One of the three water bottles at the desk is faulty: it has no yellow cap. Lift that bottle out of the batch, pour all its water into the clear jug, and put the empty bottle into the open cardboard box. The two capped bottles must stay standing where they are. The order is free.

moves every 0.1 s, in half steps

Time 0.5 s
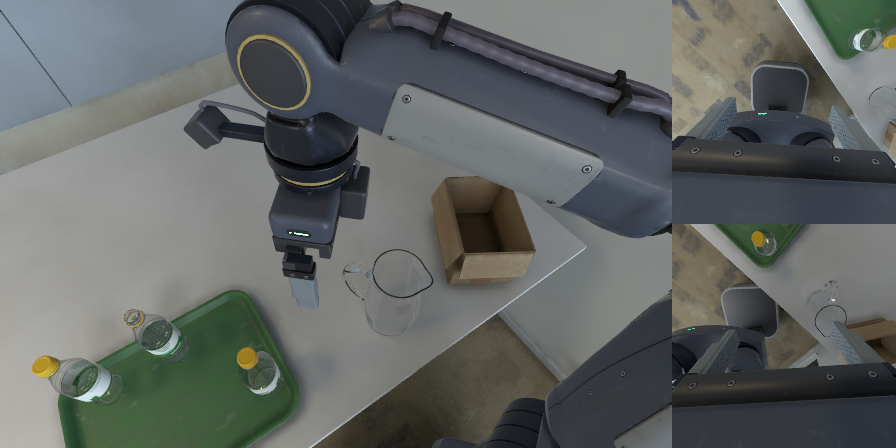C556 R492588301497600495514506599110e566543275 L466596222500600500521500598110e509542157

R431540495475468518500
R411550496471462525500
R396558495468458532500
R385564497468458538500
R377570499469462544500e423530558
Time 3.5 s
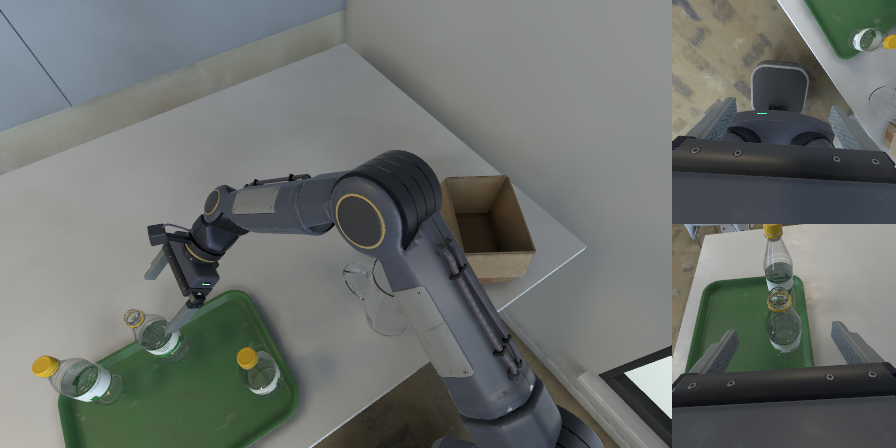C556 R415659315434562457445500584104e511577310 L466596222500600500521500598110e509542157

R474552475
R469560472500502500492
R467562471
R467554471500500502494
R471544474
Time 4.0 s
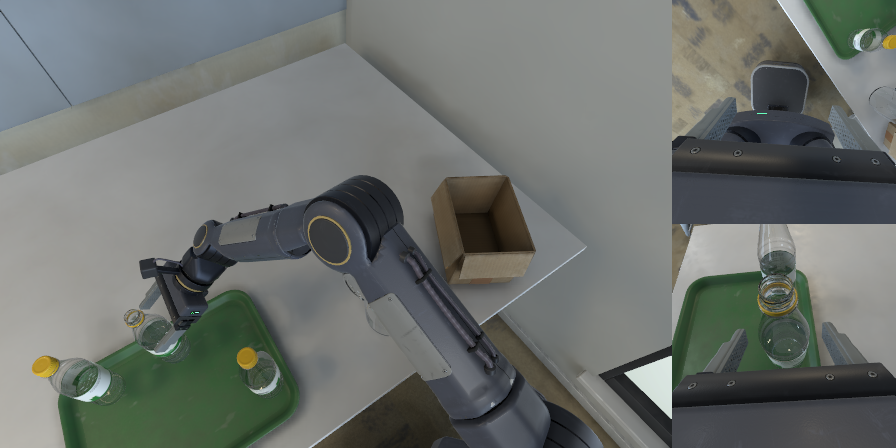C556 R406674308434561457445500584088e503588311 L466596222500600500521500598110e509542157

R480528482
R485516487
hold
R499500496
hold
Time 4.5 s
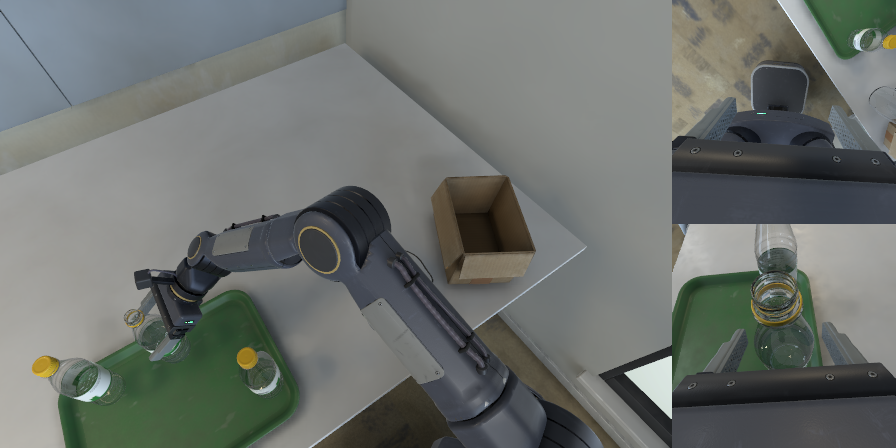C556 R403678306434561457445500584088e500592311 L466596222500600500521500598110e509542157

R502498498500502500492
hold
hold
R502498500
R502498500502500500492
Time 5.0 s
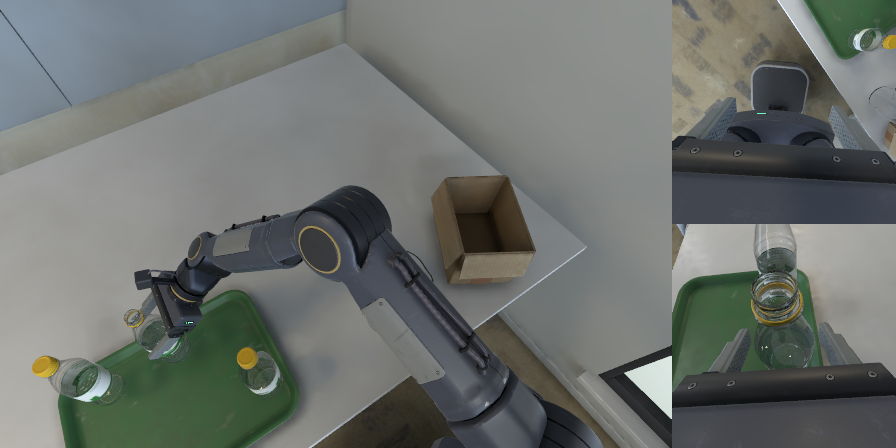C556 R403678306433561457446500584074e500592311 L466596222500600500521500598110e509542157

hold
R502498498500500500492
hold
R502498498500500500492
hold
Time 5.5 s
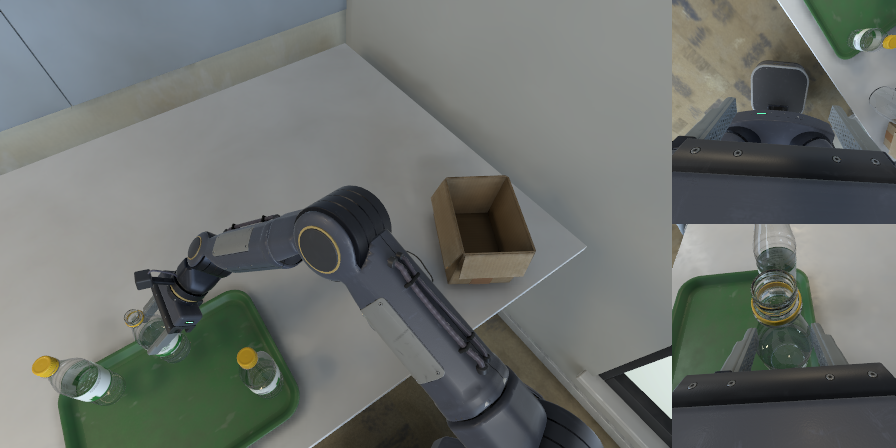C556 R403678306433561458446500584061e500592310 L466596222500600500521500598110e509542157

hold
R502498498500498500492
hold
R502498498500500500500
hold
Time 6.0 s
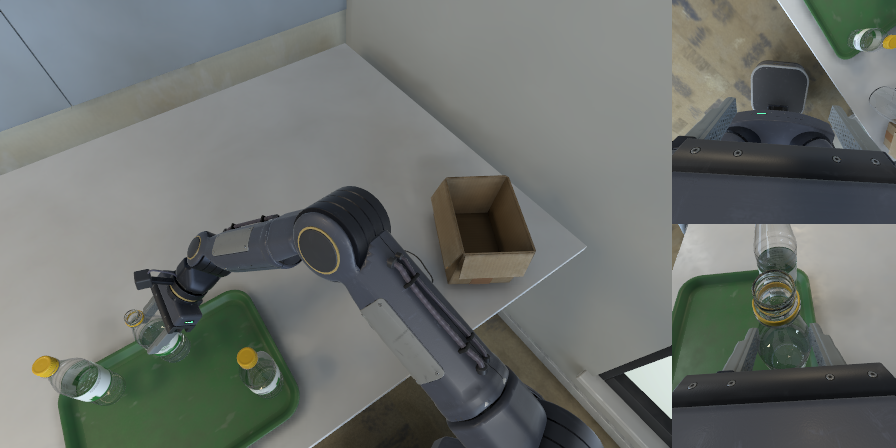C556 R403678306434561457446500584059e500592310 L466596222500600500521500598110e509542157

R502498498500500500492
hold
hold
R503486497
R503472497
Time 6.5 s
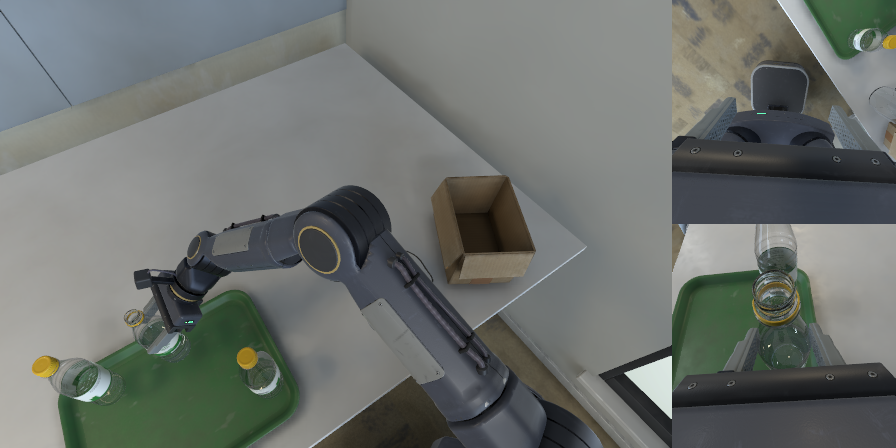C556 R403677306434562457446500584058e500592310 L466596222500600500521500598110e509542157

R504448501
R511430504500504500500
R527414510497512503500e538432487
R545408517493522504500e558424493
R561416523489528505500e576428499
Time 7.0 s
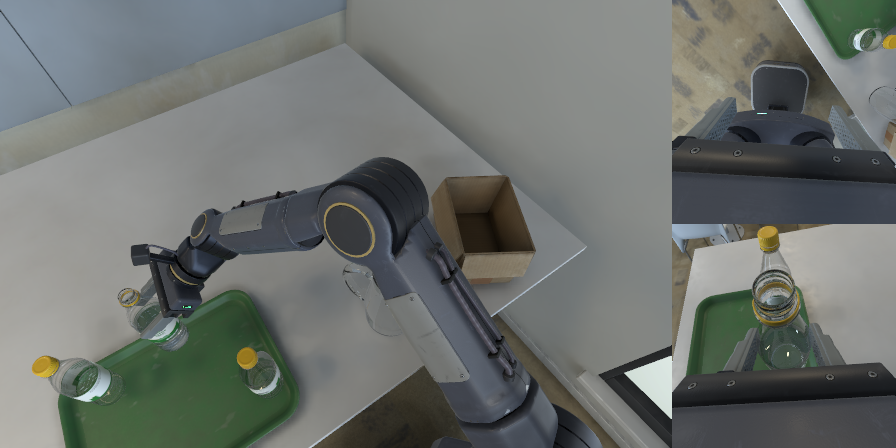C556 R410658309429559463455503589058e508578308 L466596222500600500521500598110e509542157

R574428526484532504500e585434503
R582442527482532504500e584444501 L502498498
R584452528482534502500
R588462527482534502500
R590464525482532502500
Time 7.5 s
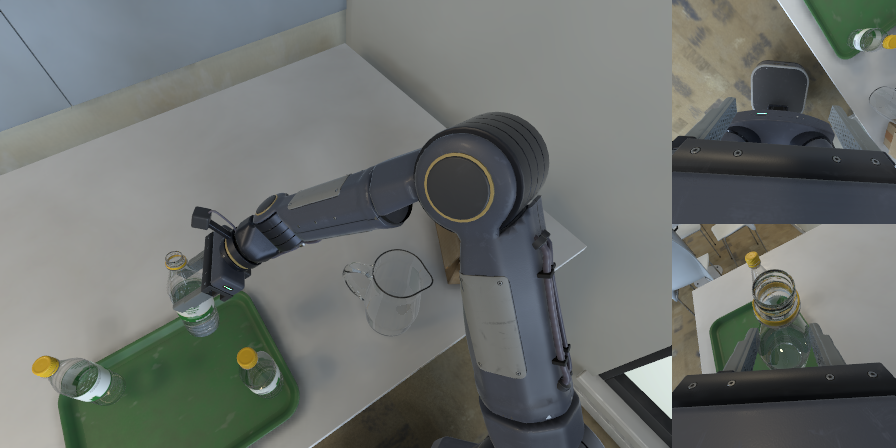C556 R432645317418553478484517597058e531562307 L466596222500600500521500598110e509542157

R591470522482532500500
R593474520479532499500
R596480515479530499500
R600484514479530499500
R601488510477530497500
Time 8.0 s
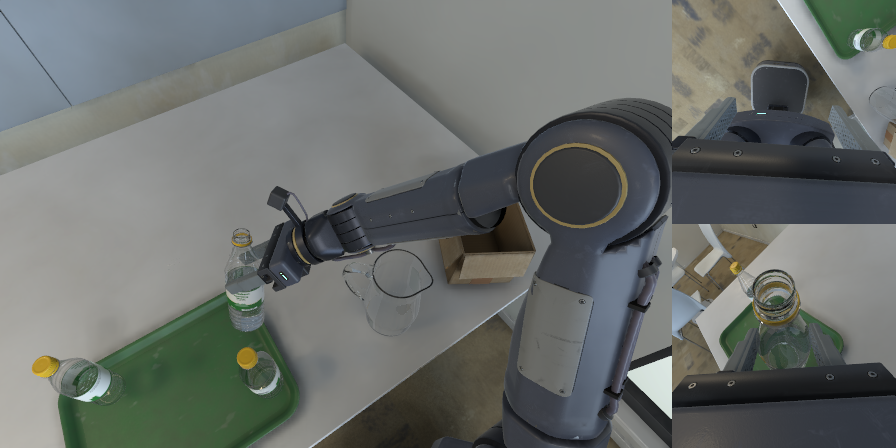C556 R456640322414551492512534593058e548552298 L466596222500600500521500598110e509542157

R601490504476530495500
R602494497476530495500
R603498491474528496500
R603504485472526496500
R602508479472524494500
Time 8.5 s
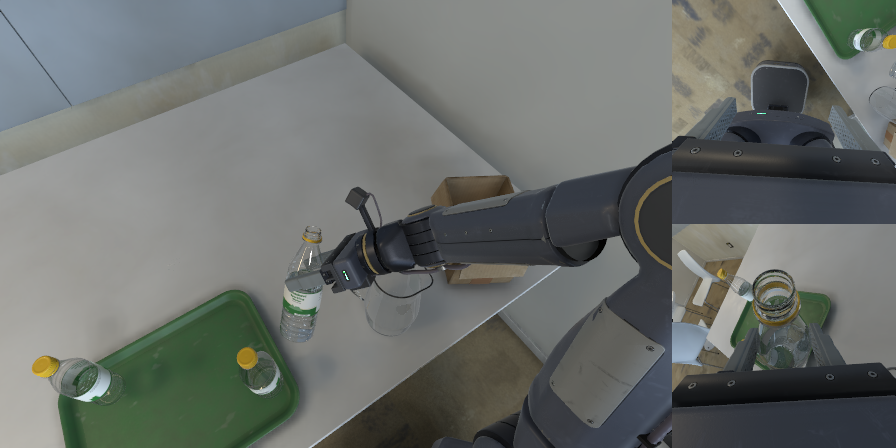C556 R483640320416554502536553577058e558545284 L466596222500600500521500598110e509542157

R602514469470522494500
R600518461469520497500
R595522456467516499500
R586524454469512499500
R571522461474508502500
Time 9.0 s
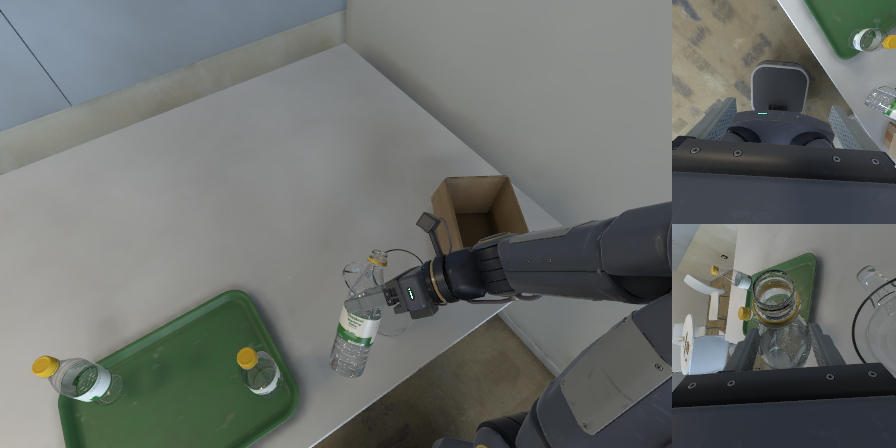C556 R506646310417556500548570554058e561542276 L466596222500600500521500598110e509542157

R558520468478504503500
R540514479484502504500
R527508486488500503500
hold
R507500496
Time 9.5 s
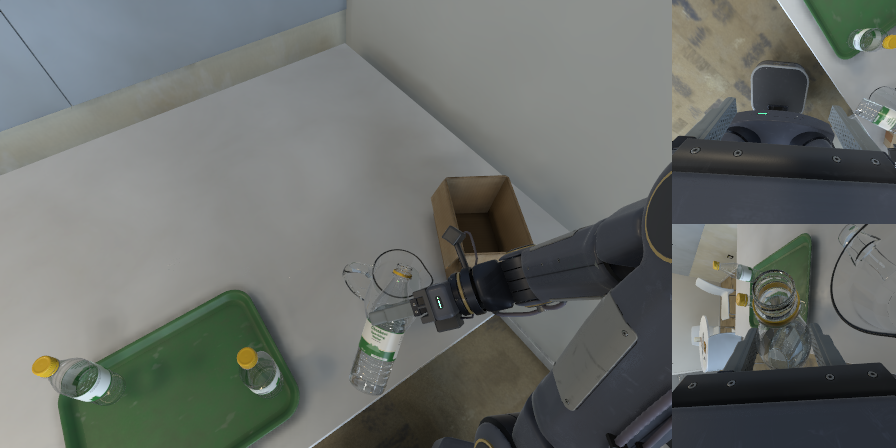C556 R514648306416554496547576545058e560544280 L466596222500600500521500598110e509542157

hold
R502498498
hold
hold
R502498498
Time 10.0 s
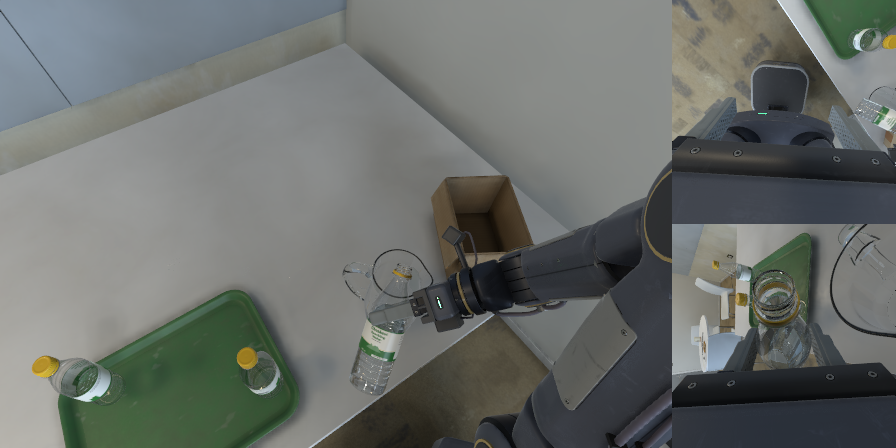C556 R514649306416554496547576546058e560544280 L466596222500600500521500598110e509542157

R502500498
hold
hold
hold
R499502496491500504500
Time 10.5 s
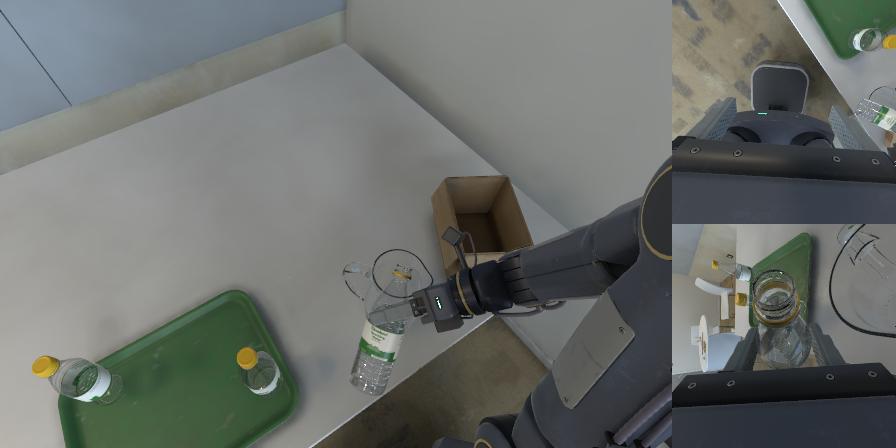C556 R514649306416554496547576545058e560544281 L466596222500600500521500598110e509542157

R496506493483500508500
R496512491476500512500
R497514488470500513500
R497512488468500513500
R498506490470498511500
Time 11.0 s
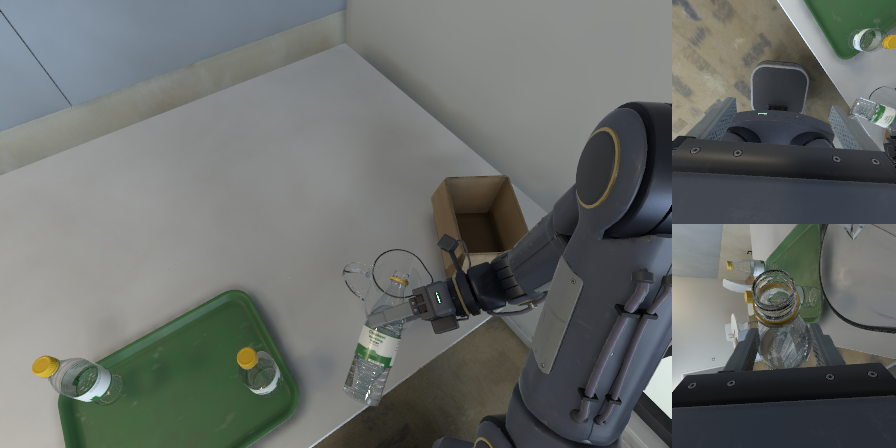C556 R513653304411543484538589526058e557550296 L466596223500600500521500598110e509542157

R498500492474500510500
R501496494477500509500
R501492494481500508500
R501492494483500508500
R501492494485500507500
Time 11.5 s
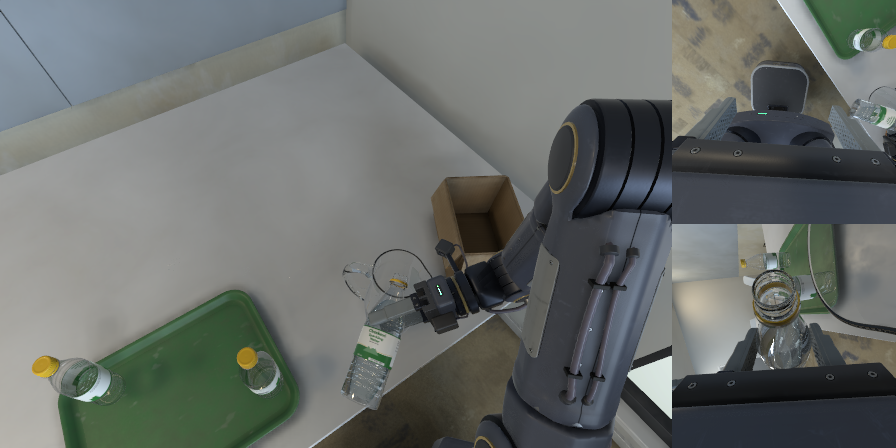C556 R512652303408533477532594509058e556556304 L466596222500600500521500598110e509542157

R501494496489500505500
R502492498491500504500
R502494498491500504500
R502494498491500504500
R502492498491500504500
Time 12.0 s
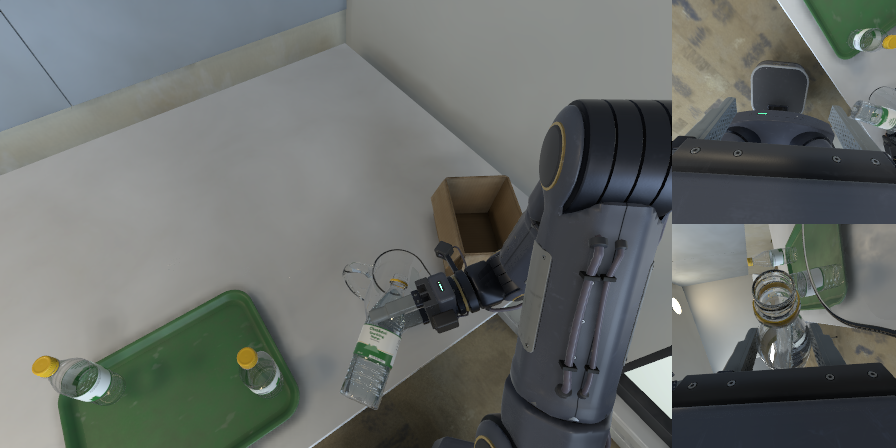C556 R512651303407528474529596501058e556558306 L466596222500600500521500598110e509542157

R501492496493500504500
R501492496491500504500
R502492498491500504500
R502492500491500504500
R502492498493500504500
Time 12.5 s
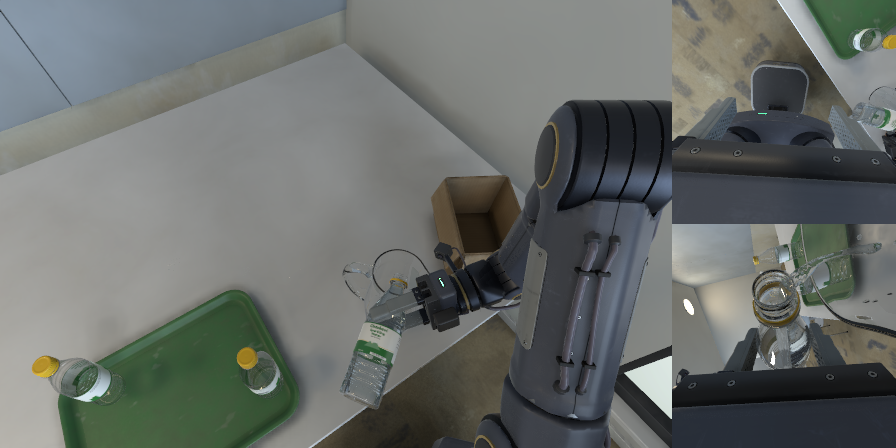C556 R512650303407523472526596494058e556559308 L466596222500600500521500598110e509542157

R502490498491500504500
R502490498491500504500
R502492500491500504500
R502492498493500504500
R502492498493500504500
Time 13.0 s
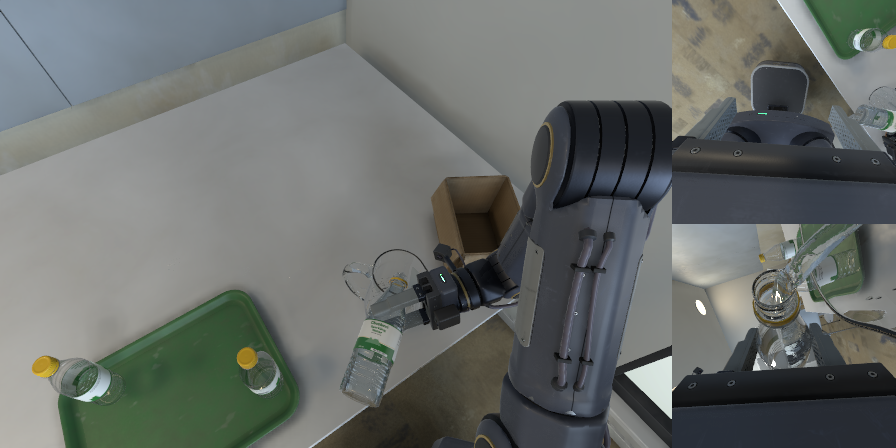C556 R512648303406518471523597488058e556561309 L466596222500600500521500598110e509542157

R502492498491500504500
R502492500491500504500
R502490500493500504500
R502490500493500504500
R504490499491500504500
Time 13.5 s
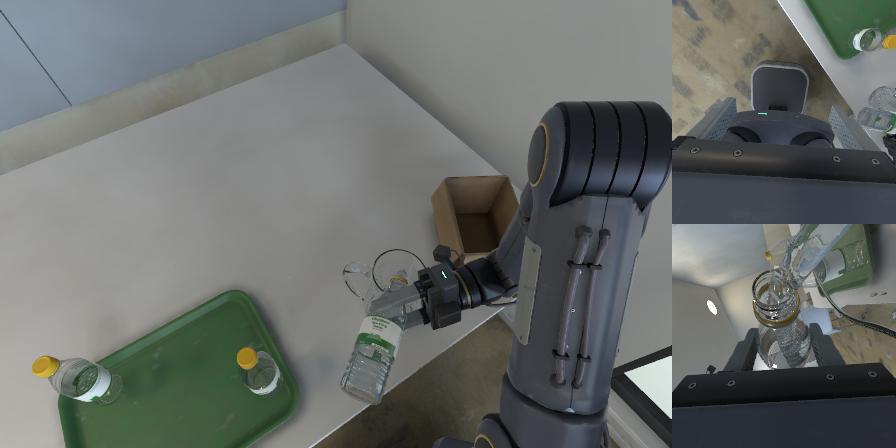C556 R512646304406513470520596480058e556562311 L466596222500600500521500598110e509542157

R504492499491500504500
R502492500491500504500
R502492502493500504500
R502490502491500504500
R502490502491500504500
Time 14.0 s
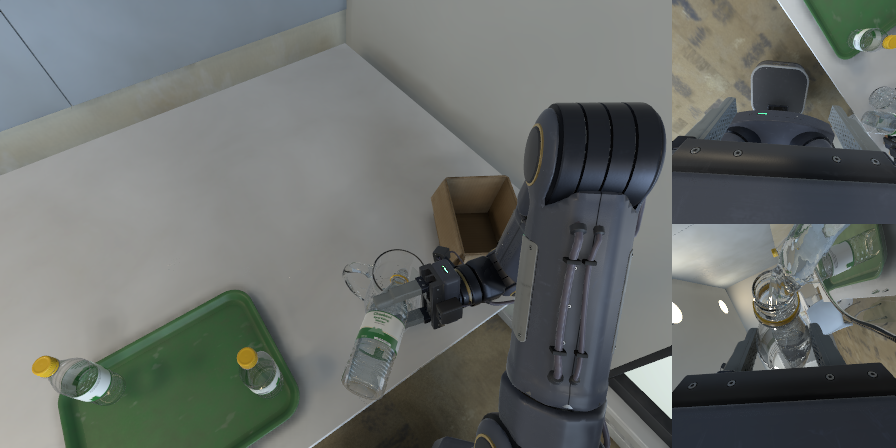C556 R513645304405507469517595472058e556563313 L466596222500600500521500598110e509542157

R502490502489500505500
R505488503489500505500
R504488501489500505500
R504490501491500504500
R502490502491500504500
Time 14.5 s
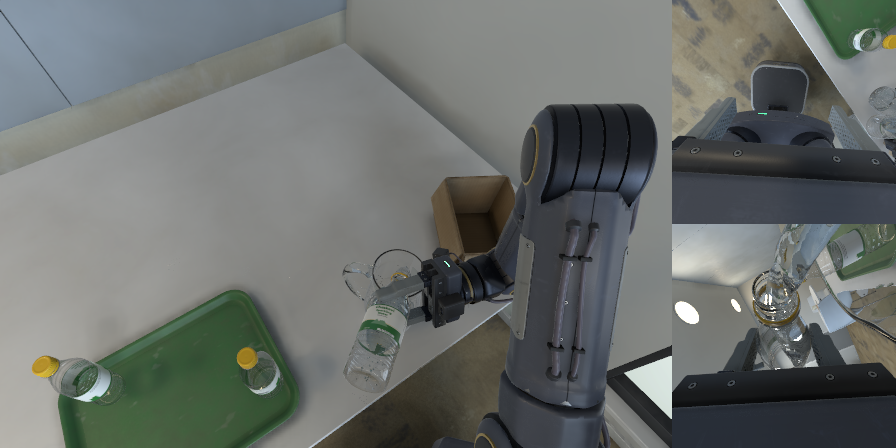C556 R513642305405501468513592464058e557565314 L466596222500600500521500598110e509542157

R503490503489500505500
R503490503489500505500
R503490503491500504500
R505488503489500505500
R505488505487500505500e510508508
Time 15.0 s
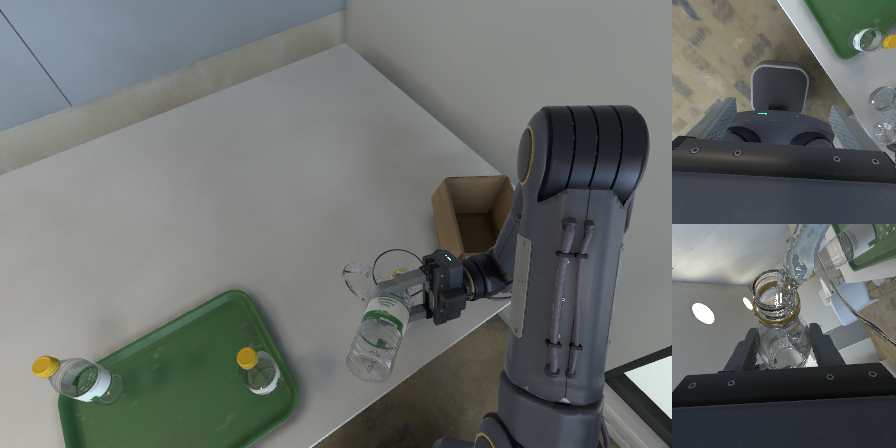C556 R514640307405494469510588454058e557567316 L466596222500600500521500598110e509542157

R505488505485500507500e514510509
R506488507485500507500e514510509
R504488507485500505500e513510505
R503488505487502505500e513506505
R504492501491502504500
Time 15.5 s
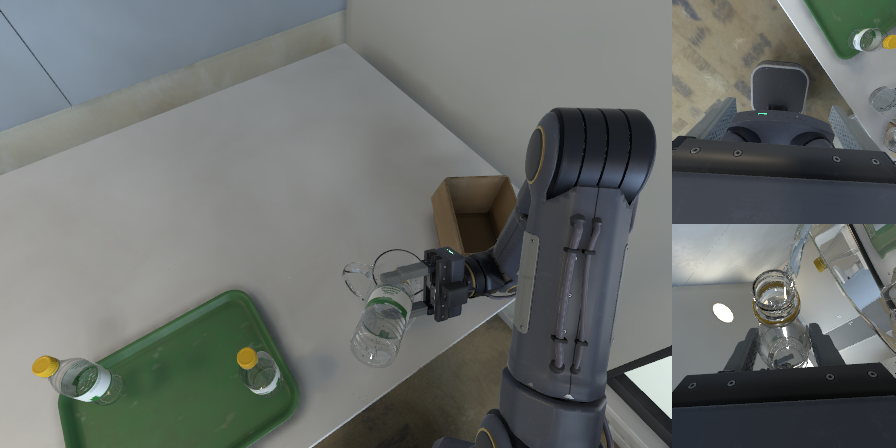C556 R515637309406485470505582443058e560569317 L466596222500600500521500598110e509542157

hold
R502498500
hold
hold
hold
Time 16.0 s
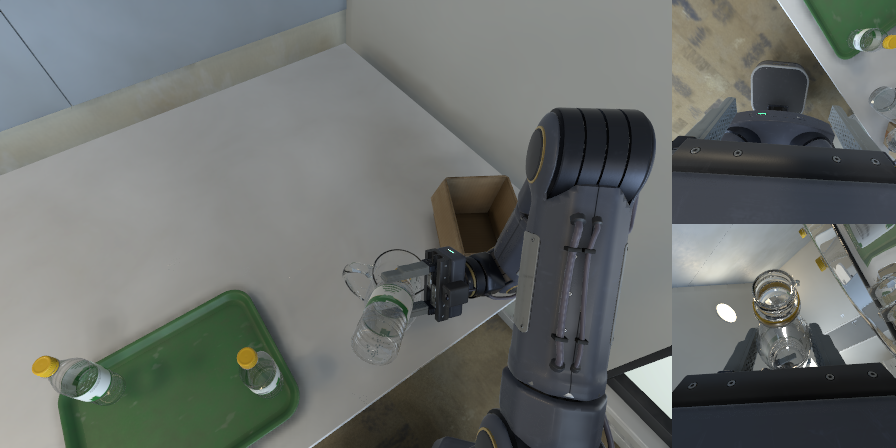C556 R515637309406484471504582442058e561569318 L466596222500600500521500598110e509542157

hold
hold
hold
hold
hold
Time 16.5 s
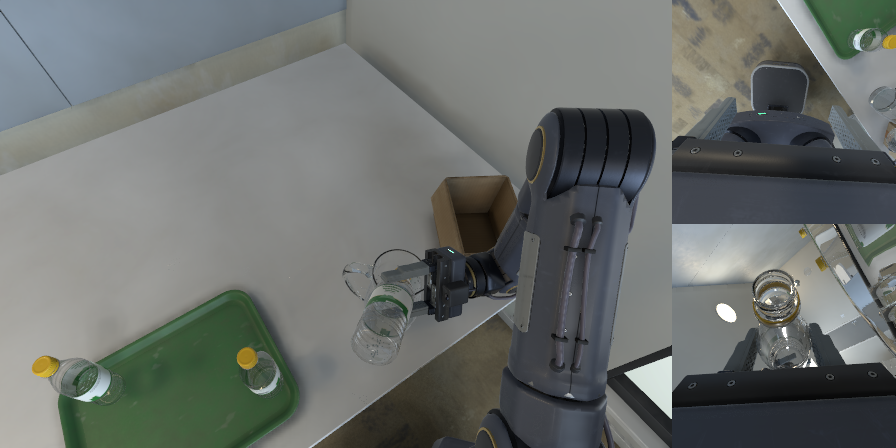C556 R515637309406484471504582442058e561569318 L466596222500600500521500598110e509542157

hold
hold
hold
hold
hold
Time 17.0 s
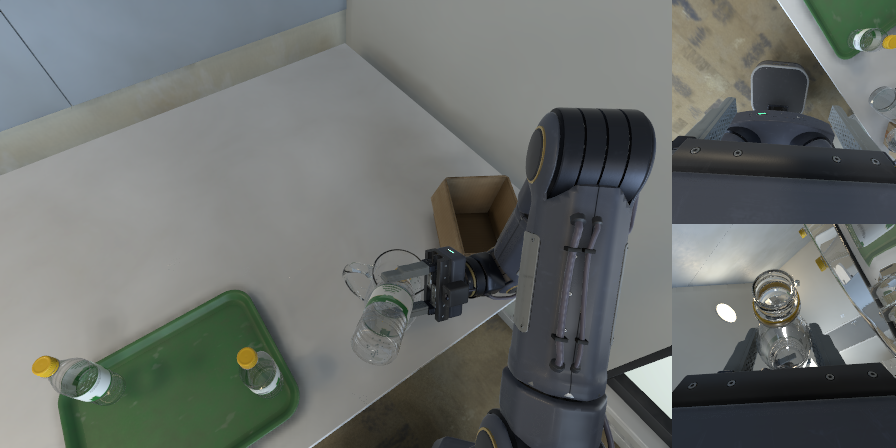C556 R515637309406484471504582442058e561569318 L466596222500600500521500598110e509542157

R499496496506500499500
R498492492511500495500
R497488488521498491500
R499486488528498488500
R499484488534500486500
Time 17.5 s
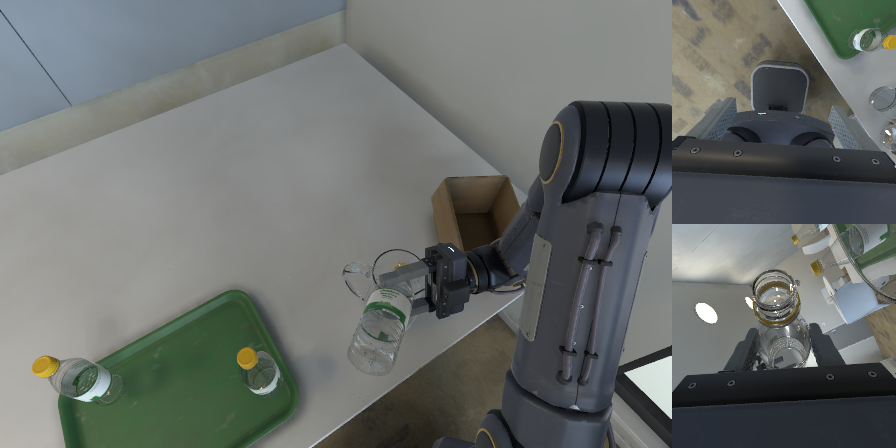C556 R514635308405496468511589457058e560563312 L466596222500600500521500598110e509542157

R500484490536500486500
R498484492536500488500
R501482496536500488500
R503482497536500486500
R506482499536500486500
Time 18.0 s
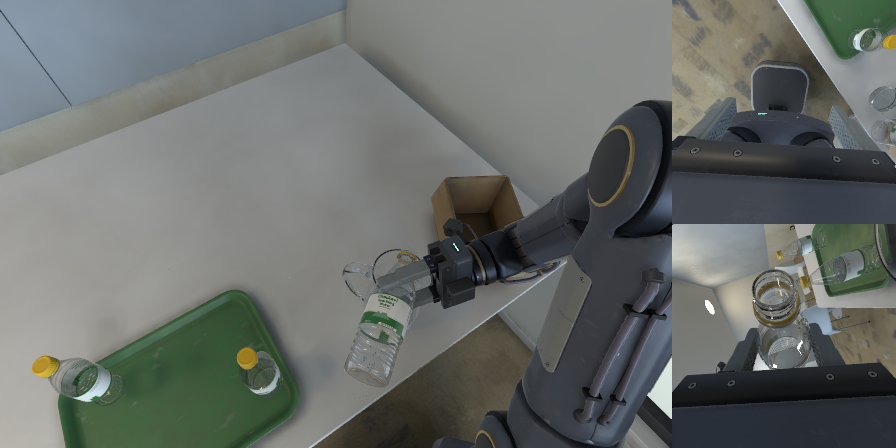C556 R514631307406518471523596487058e559550295 L466596222500600500521500598110e509542157

R507480503536498486500
R510480506536498486500
R513480511536500488500
R518480516536500488500
R521480522536500486500
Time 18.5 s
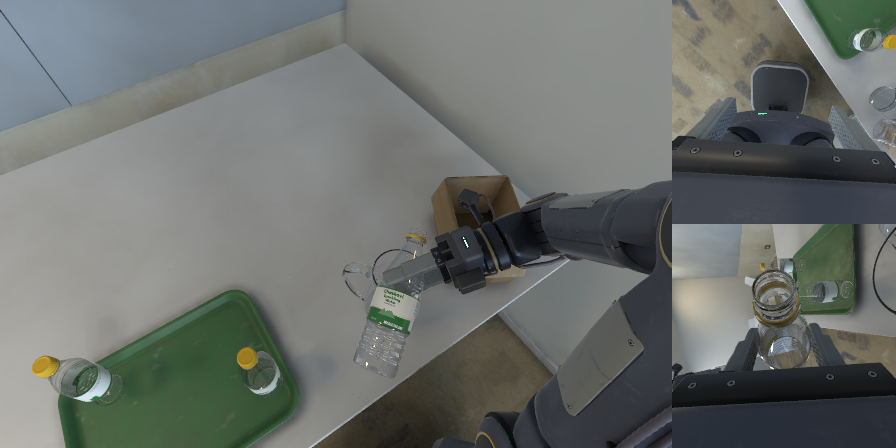C556 R517626310410538479535592518058e560542277 L466596222500600500521500598110e509542157

R527480527538500485500
R532480534538498485500
R538482541536498486500
R543484546536498488500
R549484553536500488500
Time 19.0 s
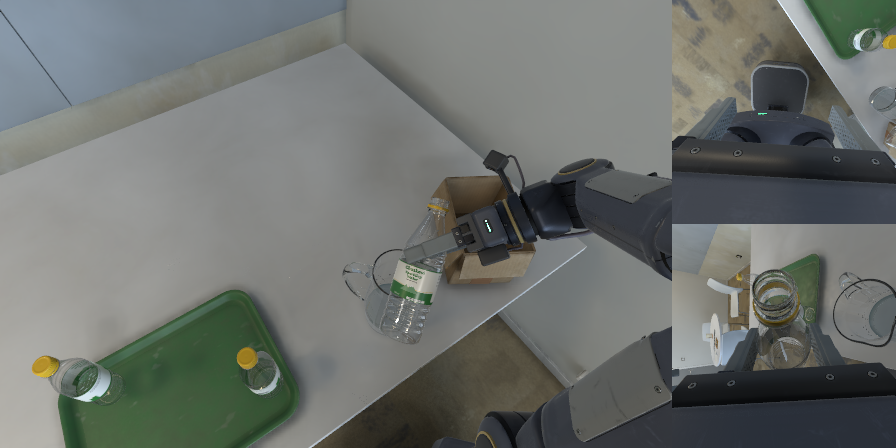C556 R527622320416554494545576547058e560540267 L466596222500600500521500598110e509542157

R554486559536500488500
R562490566536500488500
R568496573536500486500
R571500576536500486500
R576504581538498487500
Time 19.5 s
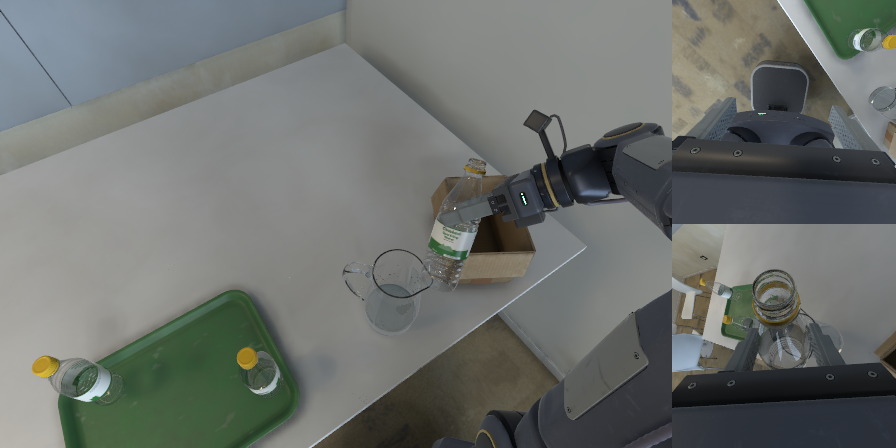C556 R543621339423563512553551568058e559541271 L466596222500600500521500598110e509542157

R579508585538498487500
R579516587536500488500
R579522585536500488500
R576530581536500488500
R573536580536500488500e517536568
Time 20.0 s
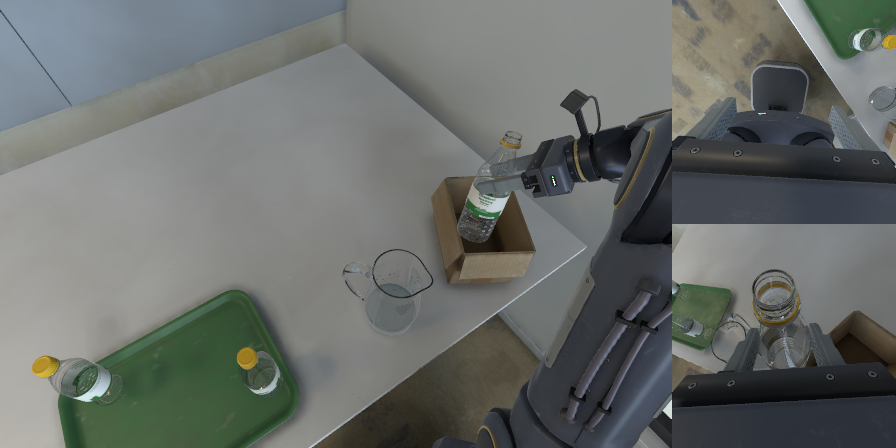C556 R564627361430564532555520581058e560547290 L466596222500600500521500598110e509542157

R561538568534502488500
R547532553528502489500
R531524538521502493500
R521514522513500495500
R510506508
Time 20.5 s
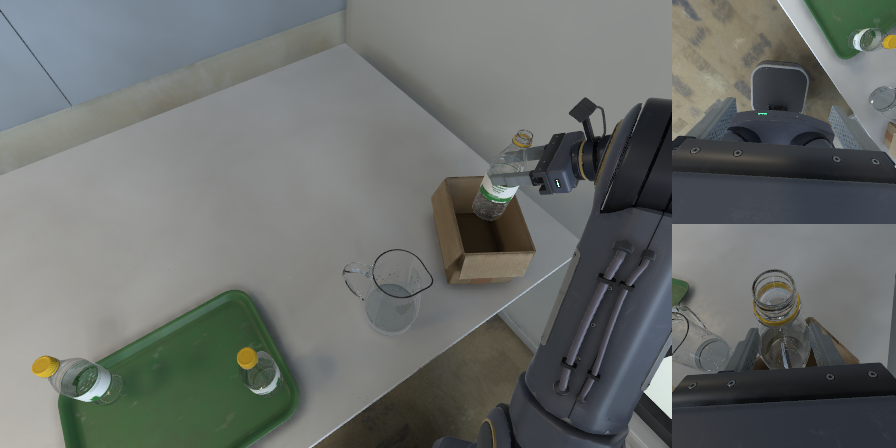C556 R573634373435562544556500583058e564554300 L466596222500600500521500598110e509542157

hold
R500498498
hold
hold
hold
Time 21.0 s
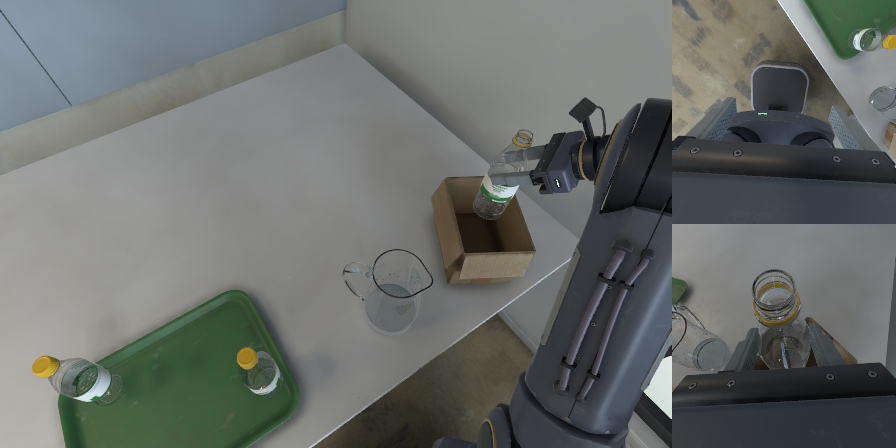C556 R573634373435562544556500583058e565554301 L466596222500600500521500598110e509542157

hold
hold
R502512498
R500530498
R500556498500502502500
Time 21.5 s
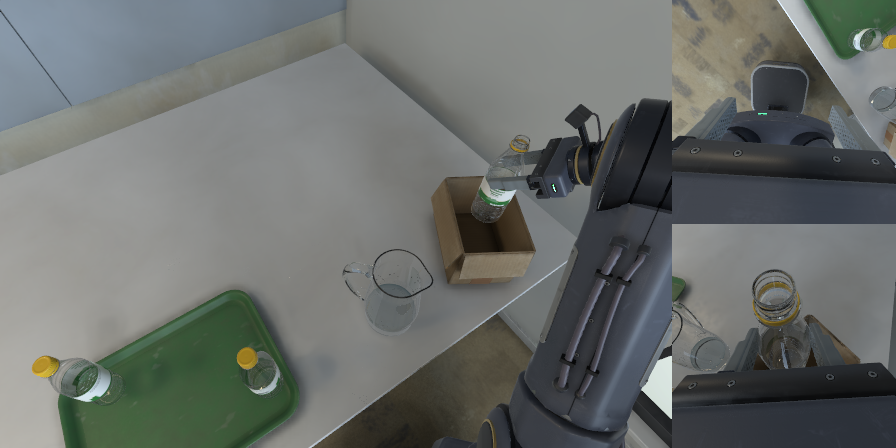C556 R573638373435562544556500583058e565556302 L466596222500600500521500598110e509542157

R500576498
R502590498
R502596498
R502590498
R502582498
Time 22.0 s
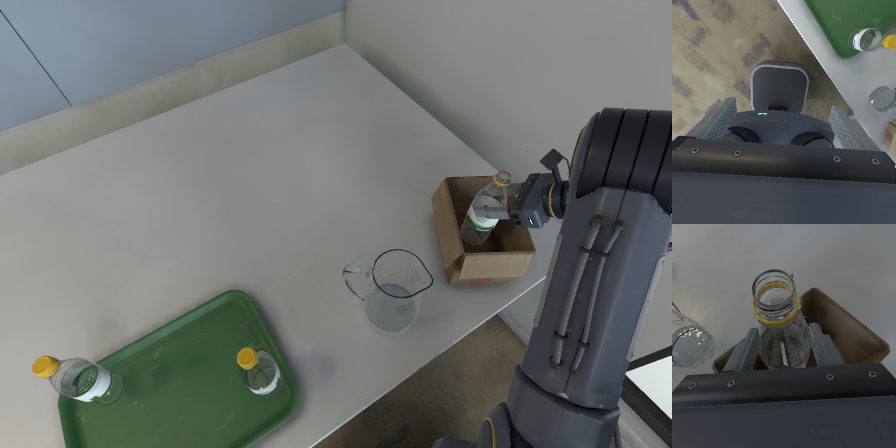C556 R573662373435561545557501582058e569567314 L466596222500600500521500598110e509542157

R500570498
R500562498
R502548498
R502540498
R502526498
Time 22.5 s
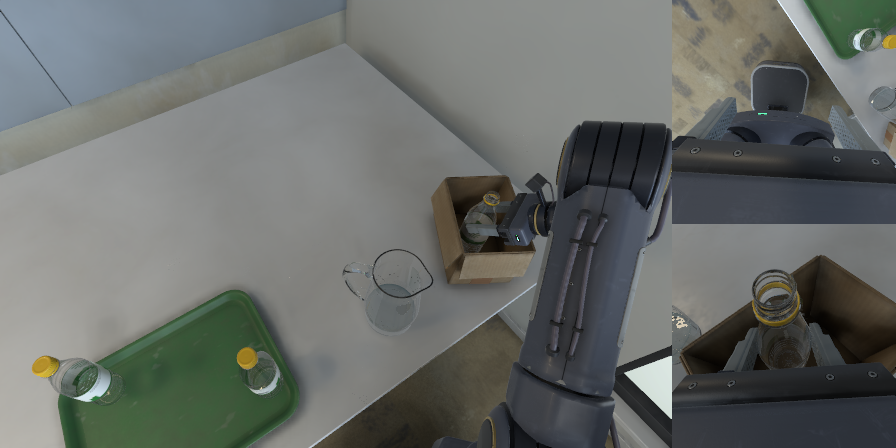C556 R573676373435561545557500582058e572576321 L466596222500600500521500598110e509542157

R500514498
R500506498
hold
R502500498
hold
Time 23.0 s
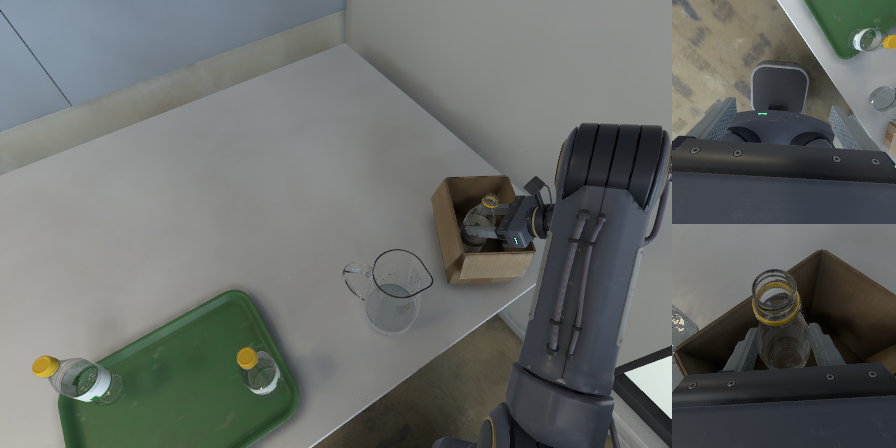C556 R573677373435561545557500582058e573578322 L466596222500600500521500598110e509542157

hold
hold
R502500498500500500530
hold
hold
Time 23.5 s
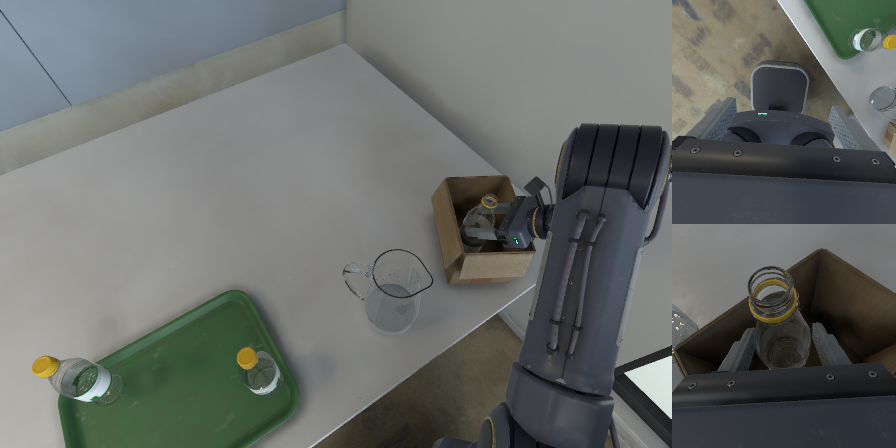C556 R573677373435561545557501582073e573578322 L466596222500600500521500598110e509542157

hold
hold
hold
R500496498
R502488498
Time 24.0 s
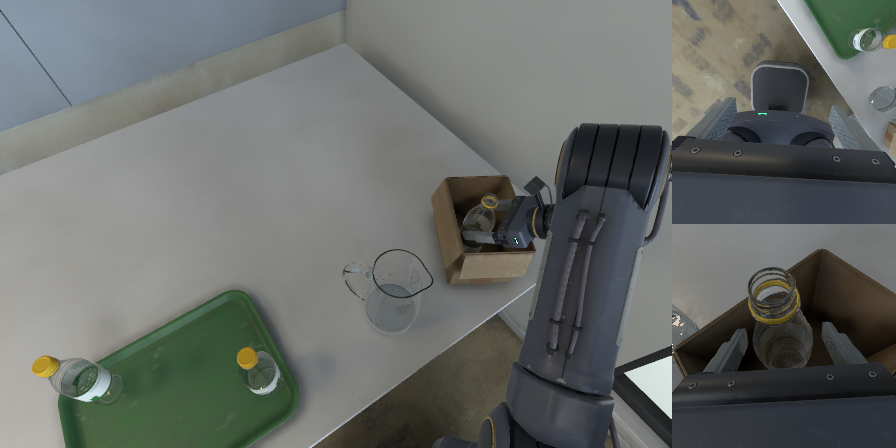C556 R573677373435561545557500582088e573578322 L466596222500600500521500598110e509542157

R507476494
R514458489
R519442483
R527428482
R534422476
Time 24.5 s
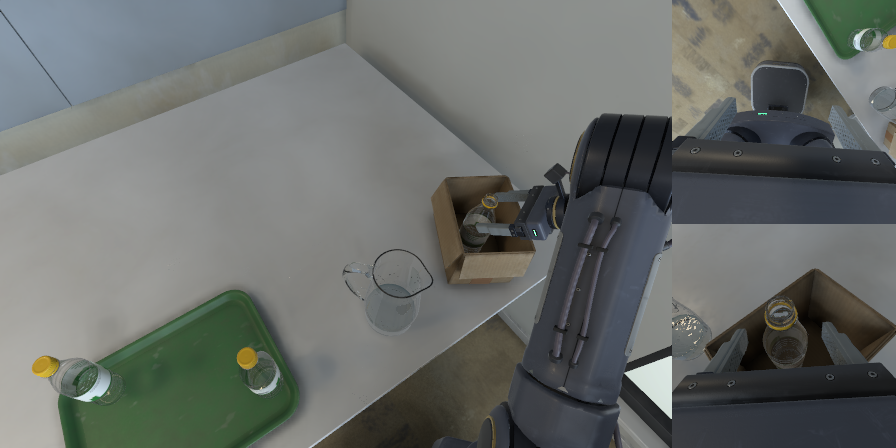C556 R578664370435561545557500582088e572570316 L466596222500600500521500598110e509542157

R541420472
R542424470
R544430469
R546434467
R542444470
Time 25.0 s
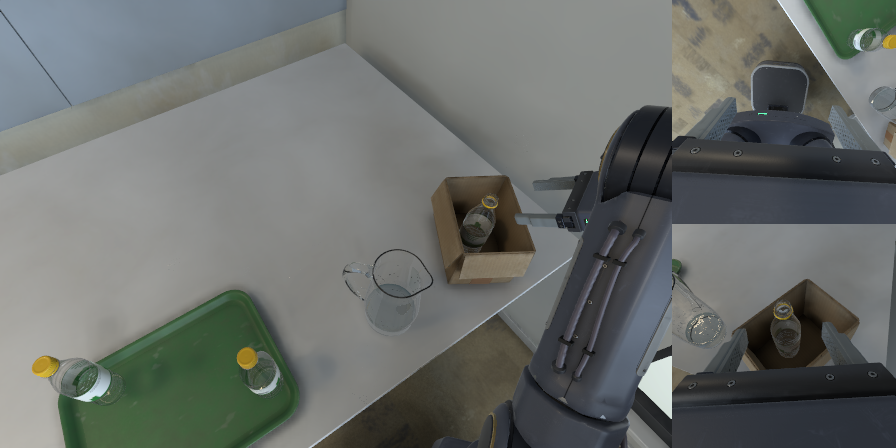C556 R589645362435561545557500582088e572562308 L466596222500600500521500598110e509542157

R534458476
R527470482
R516482488
R506492492
hold
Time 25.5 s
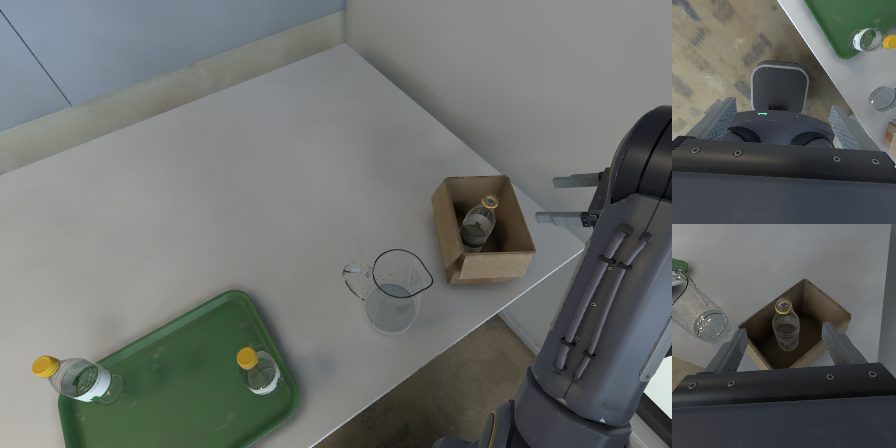C556 R594640359435561545557501582088e573560305 L466596222500600500521500598110e509542157

hold
hold
hold
hold
hold
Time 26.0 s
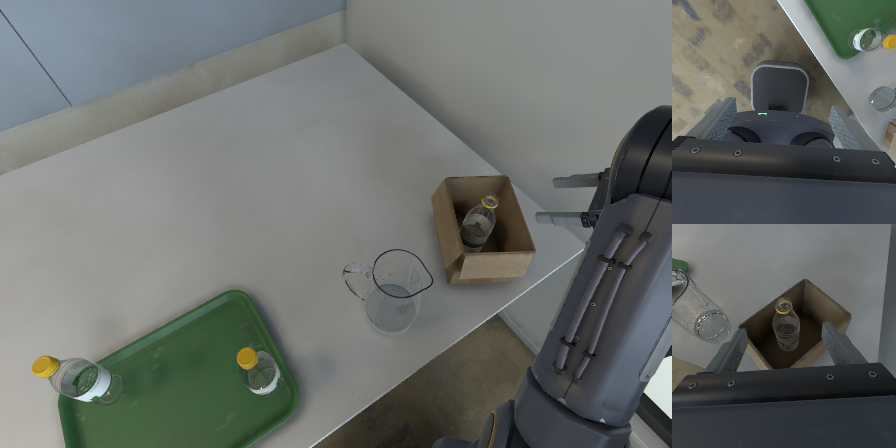C556 R594640359435561545557501582088e573560305 L466596222500600500521500598110e509542157

hold
hold
hold
hold
hold
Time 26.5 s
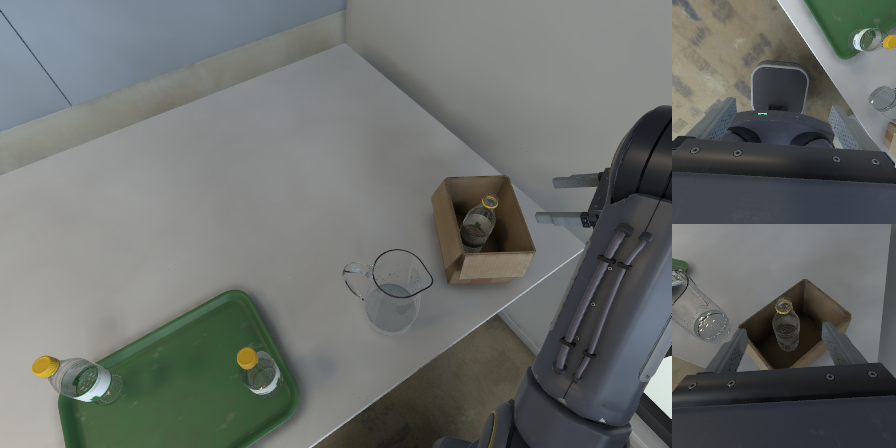C556 R594640359435561545557501582088e573560305 L466596222500600500521500598110e509542157

hold
hold
hold
hold
hold
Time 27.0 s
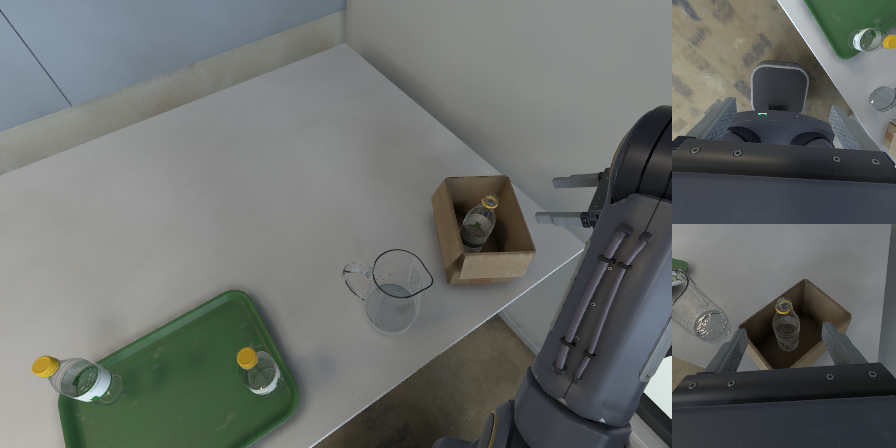C556 R594640359435561545557501582088e573560305 L466596222500600500521500598110e509542157

hold
hold
hold
hold
hold
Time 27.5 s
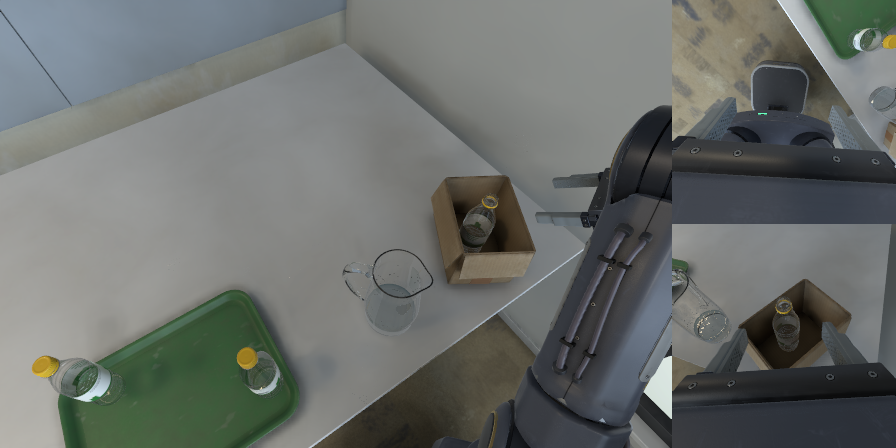C556 R594640359435561545557501582088e573560305 L466596222500600500521500598110e509542157

hold
hold
hold
hold
hold
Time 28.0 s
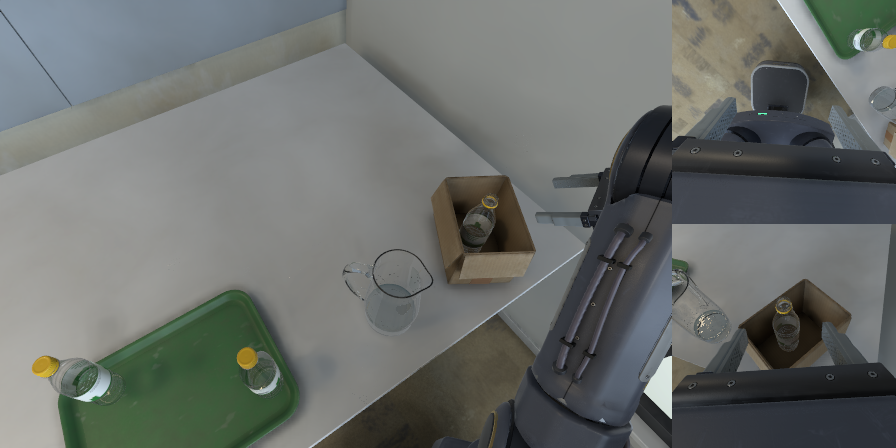C556 R594640359435561545557501582088e573560305 L466596222500600500521500598110e509542157

hold
hold
hold
hold
hold
